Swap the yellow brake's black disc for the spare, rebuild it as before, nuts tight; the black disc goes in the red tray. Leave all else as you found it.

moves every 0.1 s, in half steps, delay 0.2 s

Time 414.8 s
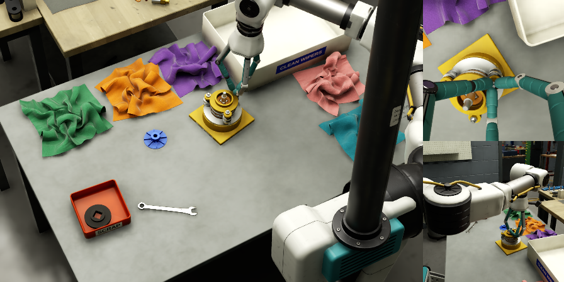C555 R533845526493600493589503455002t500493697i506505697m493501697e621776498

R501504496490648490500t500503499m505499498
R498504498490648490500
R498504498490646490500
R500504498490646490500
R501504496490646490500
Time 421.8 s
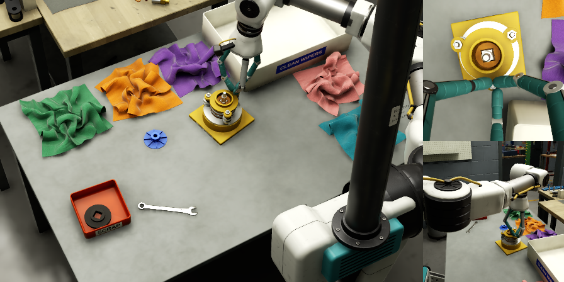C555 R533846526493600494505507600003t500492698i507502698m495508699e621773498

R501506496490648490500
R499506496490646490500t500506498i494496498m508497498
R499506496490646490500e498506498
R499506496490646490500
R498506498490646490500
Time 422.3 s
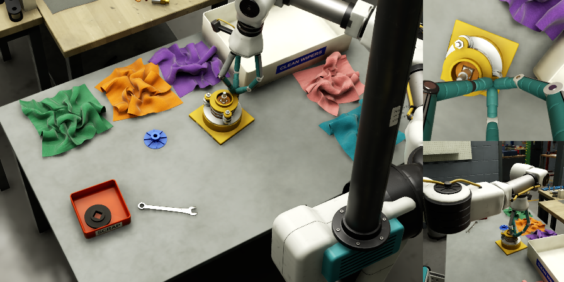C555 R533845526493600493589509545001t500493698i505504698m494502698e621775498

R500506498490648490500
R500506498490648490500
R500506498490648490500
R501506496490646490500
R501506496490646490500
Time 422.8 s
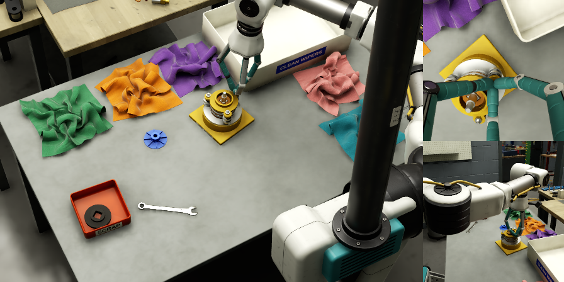C555 R533845526493600493584502446000t500494698i506504698m494502698e621775498

R501506496490646490500
R501506496490646490500
R500506498490646490500
R501506496490648490500
R501506496490648490500
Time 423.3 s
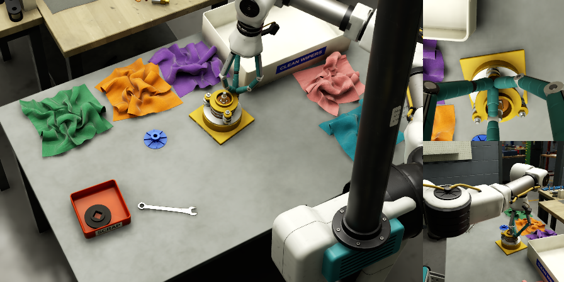C555 R533845526493600493497493400000t500493698i506503698m495502698e621777497

R501506496490648490500
R501506496490646490500
R501506496490646490500
R501506496490646490500e498508500
R501506496490640490500
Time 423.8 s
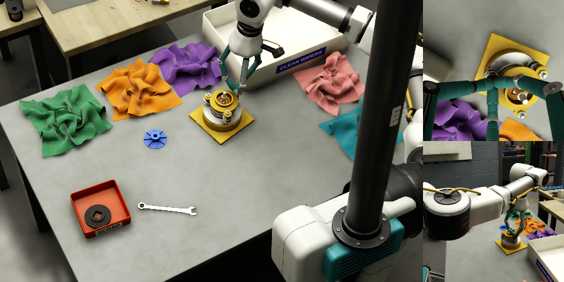C555 R533845526493600494412491453000t500495697i506503698m495501698e621779497

R501506496491600492500
R499504496495556495500
R499502496t500501500i496498498m503500499
R499498496t500495501i502502500m498503501
R499492496t500492502i506504501m494505502
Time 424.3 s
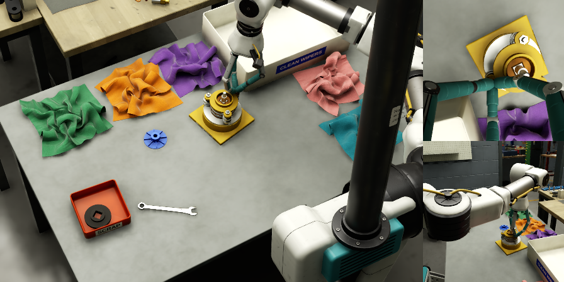C555 R533845527493600494403495525000t500495697i506503698m495501697e620780497

R501488496t500491502i506504502m493506502
R501486496m494504501
Rt500499500m498501500
hold
hold
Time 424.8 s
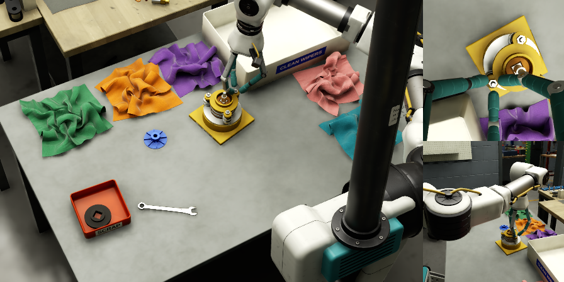C555 R533844526494600494404495526016t500485699i512507700m487507699e620780497

R498498498
hold
R498498498502476502500
R498498498505432505500
R500498498507392508500
R500498498508368508500
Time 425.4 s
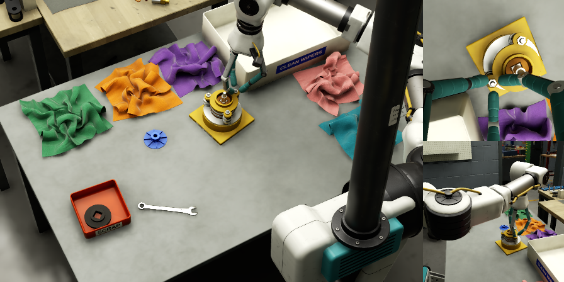C555 R533844526493600493402495520016t500486699i512507700m487507699e620779497

R500498498510360508500
R500498498510356510500
R498496498510356510500
R500498498510356510500
R498498498510356508500
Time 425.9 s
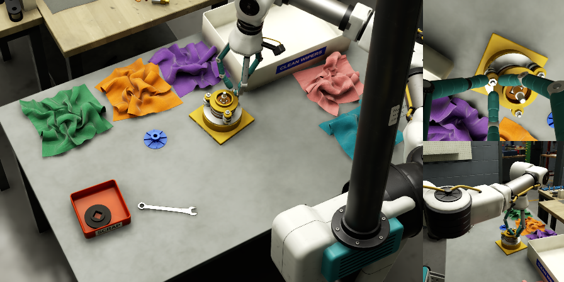C555 R533844526493600494427491433016t500486699i512507700m487507699e621778497

R500498498510354508500
R498498498510354508500
R498498498510354510500
R498498498510356510500
R500496498510356510500
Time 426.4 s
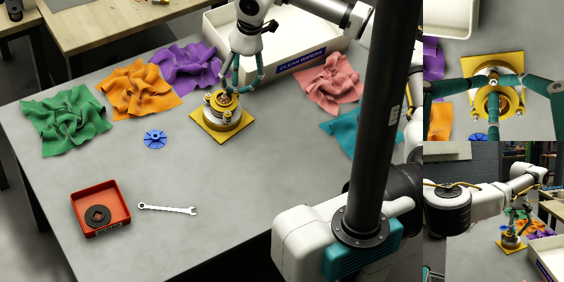C555 R533844526493600494521495402016t500486699i512507700m487507699e621776498

R500496498510356508500
R500496498510356508500
R498498498510354508500
R498498498508354510500
R498498498508354510500
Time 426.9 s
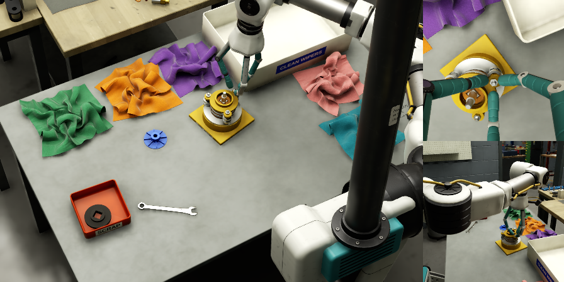C555 R533844526493600494595504468016t500486699i512507700m487507699e621775498

R498498498510356510500
R498498498510356510500
R501496496510356510500
R500496498510356508500
R500496498510354508500
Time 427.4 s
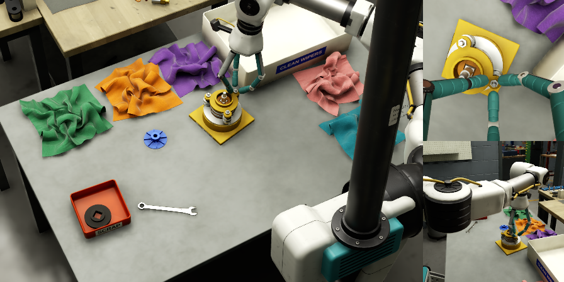C555 R533844526493600494575510565016t500486699i512507700m487507699e621774498

R498498498510354508500
R499498496508354510500
R499498496508356510500
R500498498510356510500
R500498498508380508500
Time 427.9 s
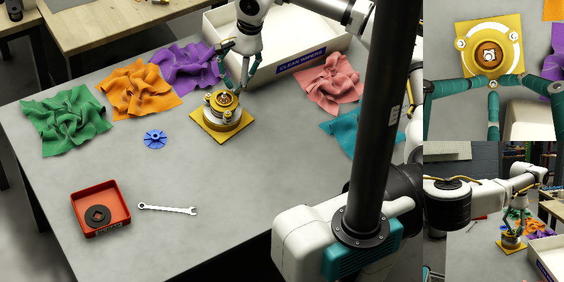C555 R533844526493600493481505598016t500486699i512507700m487507699e621773498

R500498498505424505500
hold
R498496498502488500500
hold
hold
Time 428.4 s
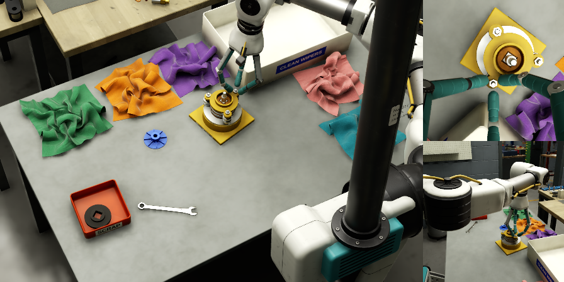C555 R533844526493600493427499568016t500486699i512507700m487507699e622772498

R498506498500498500500
R498514498500496500500t500502500i497498499m502499500
R500516498t500505500i495497499m504498500
Ri496497500
R500504498t500505500i497498500m504498500
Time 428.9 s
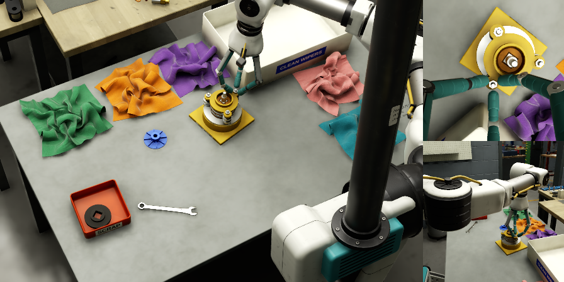C555 R533845526493600493425499566012t500487699i510506699m489507699e621773498

R500502498500508500500t500502499i499499499m502499499
R498502498497546497500t500506497i494496497m507496497
R498502498495590493500t500507497i492495497m508495497
R498502498492624490500m507495497e498502500
R498502498490640490500i494497498
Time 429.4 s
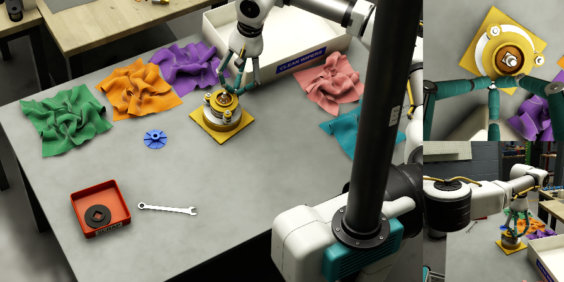C555 R533846526493600493434500575006t500490699i507504698m492506699e621773498

R500504498490644490500i496499499m506494497
R500504498490646490500
R500504498490646490500t500506498i494498498m505496498
R499504496490648490500
R499504496490648490500
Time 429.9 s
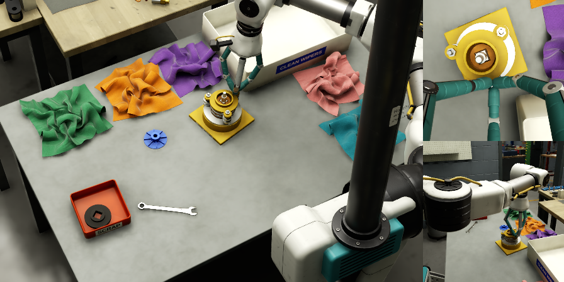C555 R533845526493600493526508596001t500492698i505502697m494504697e621774498

R499504496490646490500
R499504496490646490500
R499504496490646490500
R499504496490648490500
R499504496490648490500
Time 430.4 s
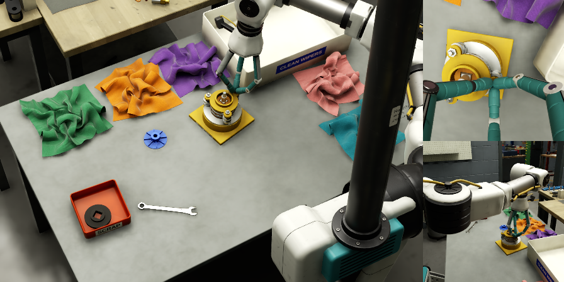C555 R533845526493600493596509526001t500493698i505503697m494505698e621775498

R499504496490646490500
R499504496490646490500
R499504496490646490500
R499504496490646490500
R499504496490646490500
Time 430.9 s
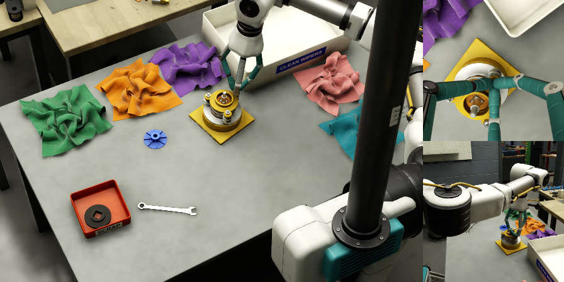C555 R533845526493600493571500430001t500493698i506503697m495505697e621777498

R498504498490648490500i492497498m504493499
R498504498490648490500e500506498
R498504498492648490500m502492499
R498504498492646490500
R500504498490646490500i491499497m500492498
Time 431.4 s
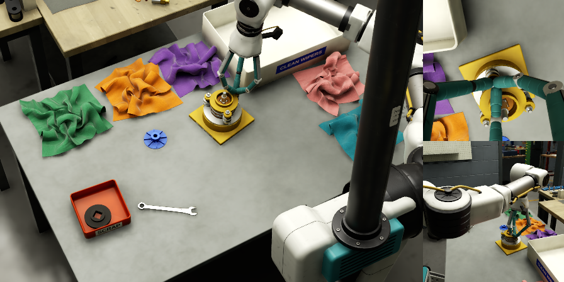C555 R533845526493600493476492403001t500493698i507502698m497506698e620778497

R500504498490646492500
R500504498490648492500i491499497m500491499
R500504498490648490500
R500504498490640490500
R501504496493600492500
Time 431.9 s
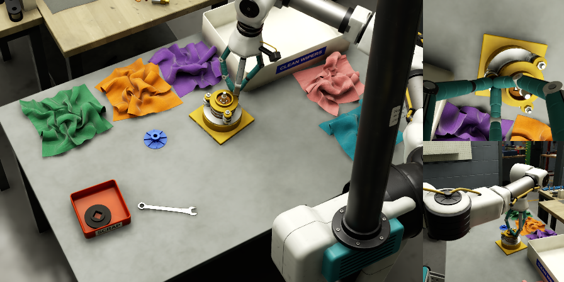C555 R533845526493600494404491472001t500492698i506502698m497505697e620780497

R501504496497556495500t500504499i492499498m500494499
R501502496t500501499i497500499m500498499
R500498498t500499500i500501500m500500499
R498492498t500499500i501501500m499500500
R498486498500502500500t500498500i501501500m499500500
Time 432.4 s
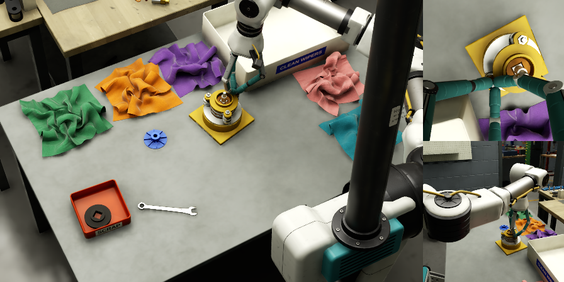C555 R533846526493600494403495526003t500492698i507502698m495505698e620781497

R498484498i501501500m499500500
Rm498501500
Rt500498501i502502501m496501501
Rt500498501i502503501m496501501
Rt500498501i502503501m496500501
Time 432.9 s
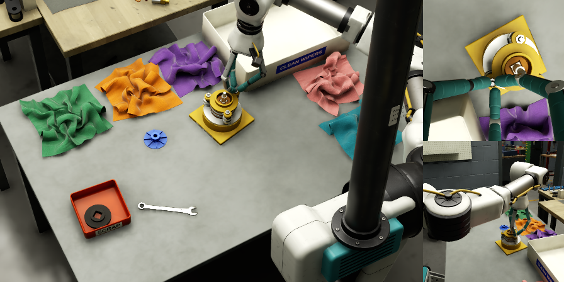C555 R533844526493600494404495527007t500489698i509503698m493506698e620780497

Rt500498501
R500498498502480500500t500497500i503502500m497501501
R500498498503446503500t500497500
R500498498505414505500
R498498498507396508500
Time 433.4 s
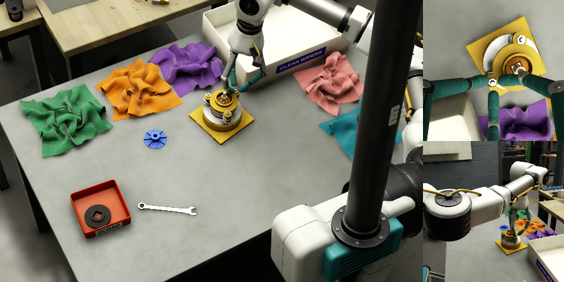C555 R533844526493600494402495521016t500485699i513507699m488507699e620780497

R499498496508390508500
R499498496508388508500
R500498498508388508500
R500498498508386508500
R500498498507406506500
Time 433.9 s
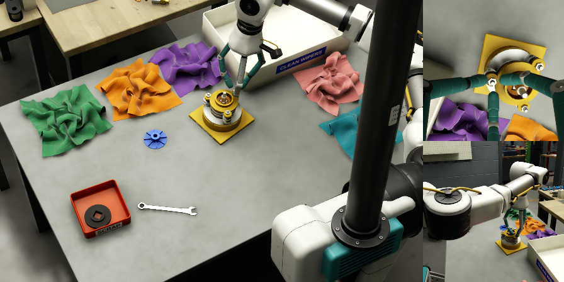C555 R533844526493600494414491450018t500484699i514508699m487507699e621779497

R498496498503440503500
hold
hold
hold
hold
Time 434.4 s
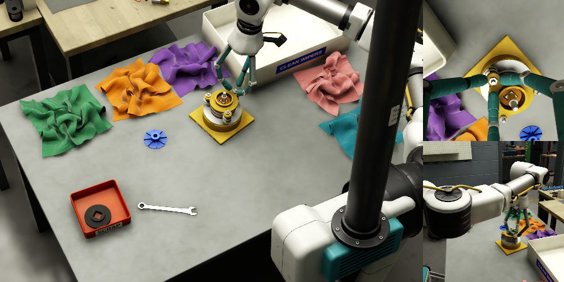C555 R533844526493600493449491414018t500484699i514508699m487507699e621778498

R500498498502478502500t500502500i498499500m501499500
R500500498503460503500t500503499i496498499m504497499
R501506496503462503500t500501500i499500500m501500500
R501512496t500502500i497498499m504498499
R501514496t500506498i492495497m508495497
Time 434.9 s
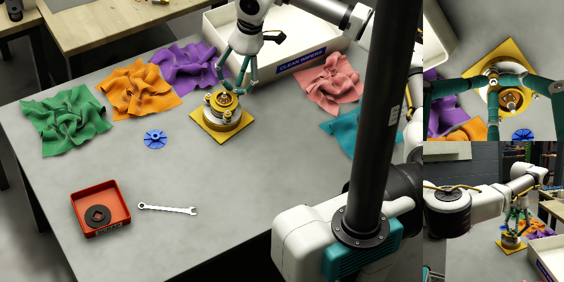C555 R533844526493600493461491408013t500487699i511506699m489506699e621778498

R500510498t500500501i501500501m498501501
Rt500497501
Rt500496502i505503503m494503502
Rt500499500i503502501m496503501
R498500498t500505500i501500500m503499501
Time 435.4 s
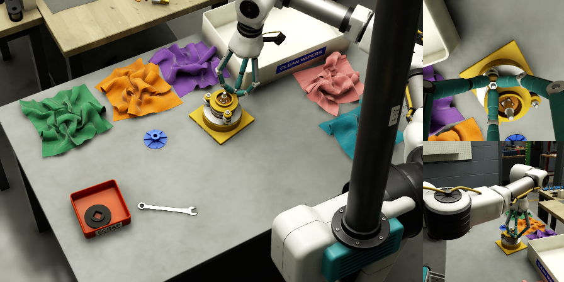C555 R533846526493600493467491406012t500487699i510506699m490505699e621779497

Ri499500500m503499501
Rt500505500i499500500m504498501
Rt500501500m505497500
Rm505497500
Rt500505498i495497498m504497498
Rt500510496i490494496m509495495
Rt500514495i486491494m515491493
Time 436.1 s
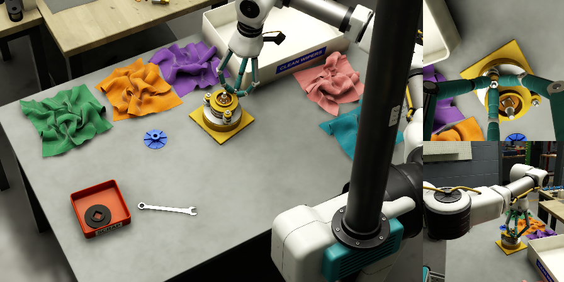C555 R533846526493600494467491406009t500489700i511507700m492505700e621779497

R501502496t500509497i493495497m510494496
R501504496t500507498i497497499m507495498
R501508496500510498500i495497498m507496497
R501508496498528498500t500507498i493496498m508495497
R501508496497544497500t500508497i492495497m509494496
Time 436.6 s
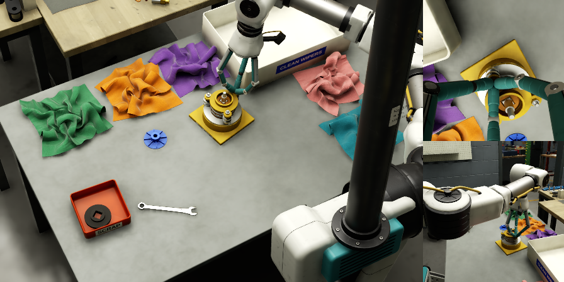C555 R533846526493600494467492406000t500493698i506504697m495503698e621779497

R501508496495554495500t500509497i491494497m511493496
R501508496495556495500t500510497i489493496m512493495
R501508496495558495500
R501508496497558495500
R501508496497558495500
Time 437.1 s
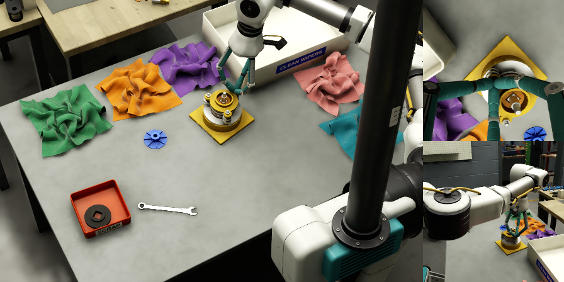C555 R533846526493600494442491419000t500494698i506504698m495503698e621779497

R499508496497550495500
hold
hold
hold
hold
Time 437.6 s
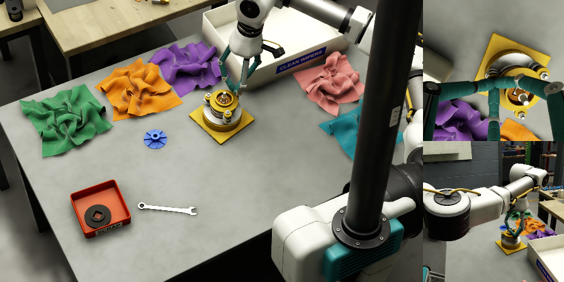C555 R533846527493600494417491445000t500496698i507504698m496503698e621780497

hold
R499506496
R499504496t500508497
R499500496t500504498i493496496m507495496
R501496496t500495501i501501500m498500500
R501490496t500490501i506504501m492504501
R501484496t500488502i507505502m490505502
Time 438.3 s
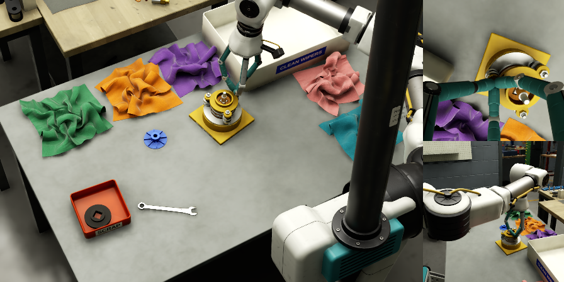C555 R533846527493600494416491446000t500495698i507504698m496503698e621780497

R501484496i506503501m492504501
Rt500498501i502501501m497502501
hold
Rt500501500m501500500
R498498498
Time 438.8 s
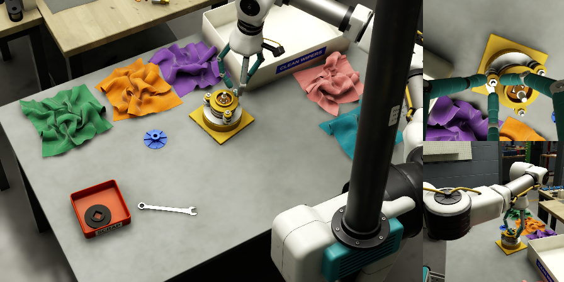C555 R533844526493600494416491446020t500483700i514508699m485508700e621779497

hold
R498498498500492500500t500503499i496498499m504498499
R498498498502480502500t500507498i491495497m509495497
R498502498502474502500t500501499i498499499m502499499
R498510498t500498501i503501501m498501501
R498516498
R498514498i502501501
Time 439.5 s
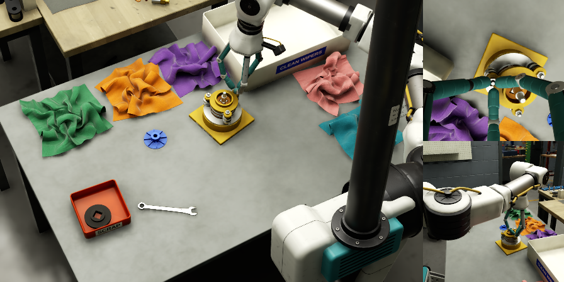C555 R533844526493600494421490440007t500489698i508505698m492505698e621779497

R500508498
hold
Rt500503500i498499500m502499500
Rt500505500i496498500m504498500
Rt500505500
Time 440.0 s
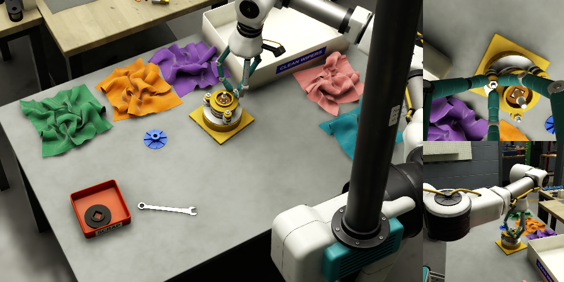C555 R533846526493600494423490436015t500486699i512507699m489507699e621780497

Rt500505500i496498500m504498500
Rt500501500i500499500m500499500
Rt500504498i494496497m505496497
Rt500508496i489493495m511493495
Ri490494496m510494496
Rt500507498i493496498m507496498
Ri495496498m506496498
hold
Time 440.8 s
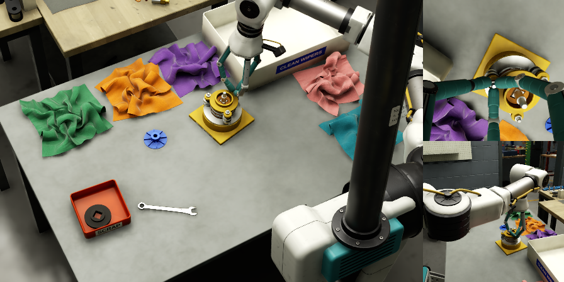C555 R533846526493600494423490437004t500490699i507504698m493504698e621780497

R498504498
R498506498500502500500
R498506498498516498500
R498506498498534498500
R499506496497546497500
R499504496497552497500
R499504496495554497500i492496498m504495498
R499504496495556495500
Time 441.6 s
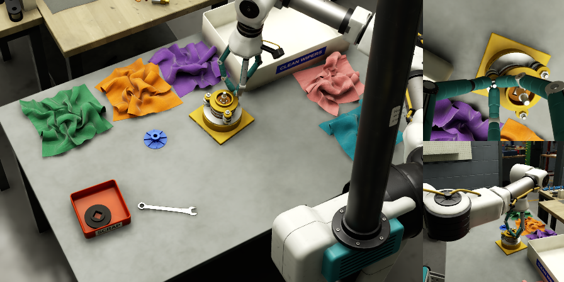C555 R533846527493600494415491448005t500490699i509504699m494505698e621780497

R499504496495556495500
R499506496497556495500i492498498m502494499
R499506496497556497500
R499506496497552497500
R498508498497538497500m506496498
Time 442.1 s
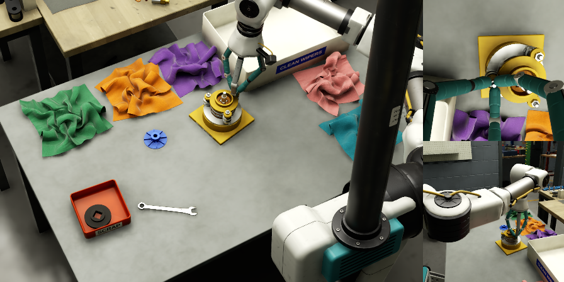C555 R533846527493600494402492485004t500490699i509502699m495505698e620781497

R498508498i492498497
Rt500506498m507495497
hold
hold
R499504496
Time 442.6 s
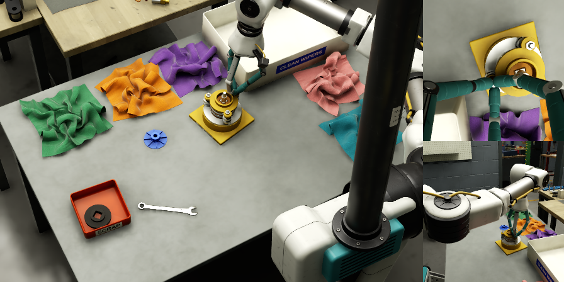C555 R533846526493600493401493509001t500493698i507501698m495504698e620782497

R499502496t500504499
R499500496t500501500i495500498m503497499
R499496496t500495501i501504500m496500500
R499490496t500490502i506506501m492503501
R498484498t500490502i507505502m491504502
R498484498t500494501
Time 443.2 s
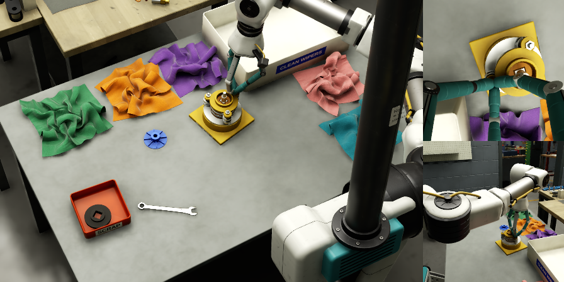C555 R533846526493600493401493509001t500494698i507503698m495504698e620782497

Rt500499500i503502501m498501501
hold
hold
Ri499500500
hold
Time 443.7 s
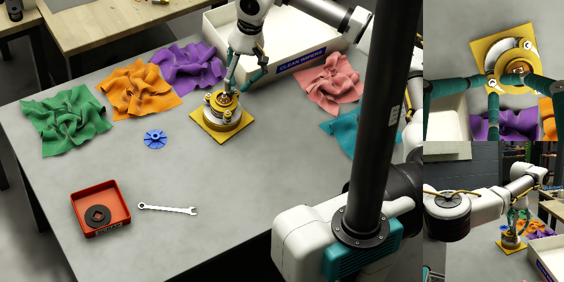C555 R533844526493600493401493509019t500484699i514508700m486508700e620781497

R500490498
R500476498e500486502
R500460498e499478504
R498446498
R499452496
R498466498
hold
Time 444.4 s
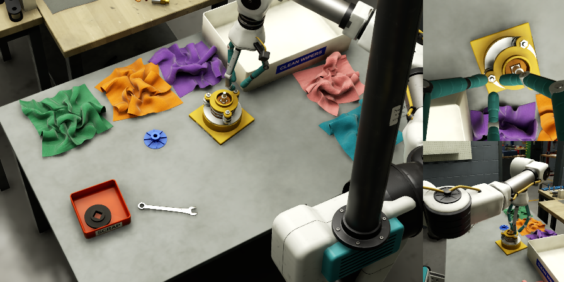C555 R533839526493600493401493509019t500484699i513508700m486508700e620778497

hold
hold
hold
Rt500496501i504502501m497502501
Rt500477505i520511505m480512505
Rt500449505i545525505m456526505
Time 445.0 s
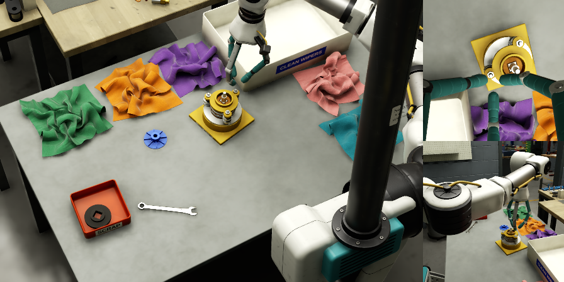C555 R533835526493600493401493509019t500484699i513508700m486508700e620776498

Rt500440500i558533499m443533499
Rt500449495i546527494m454526494
Rt500472495m475514494
hold
hold
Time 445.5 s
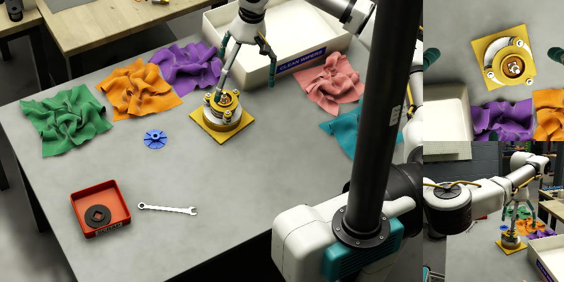C555 R533835526493600493401493509170t500409701i579546701m421546701e620776498

hold
R500498498503460503500t500506500i496497500m505497500
R500498498507418506500t500511500i491494500m510494500
R500498498508386508500t500511500i490494500m510494500
R498498498508380508500t500511500i491495500m509495500
R498496498507412506500t500511500i490495500m510495500
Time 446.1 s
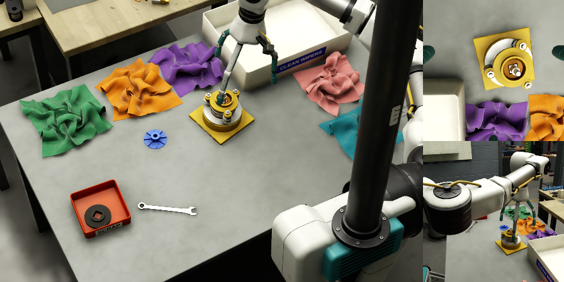C555 R533835526493600494401492491166t500411700i577544700m423544700e620776498

R498498498503450503500t500511500i491495500m509495500
R500514498502482502500t500510500i491495500m509494500
R501532496497494503500t500511500i491494500m509494500
R501546496495500505500t500511500i491494500m510494500
R498552498t500511500i490494500m510495500
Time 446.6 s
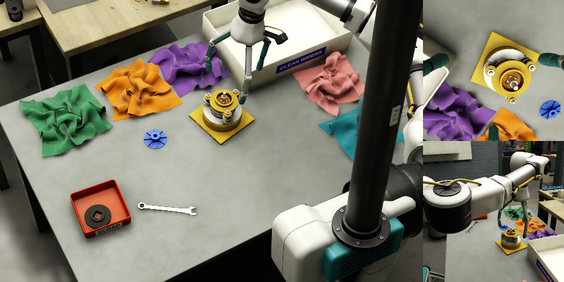C555 R533835526492599493421490439129t500429700i562536700m439536700e620775498

R497554495497500503500t500511500i490495500m510495500
R497554495t500511500i490495500m510494500
R499554496t500511500i490494500m510494500
R498548498t500512493i490494496m510494494
R498532498t500512482i490494486m510494484
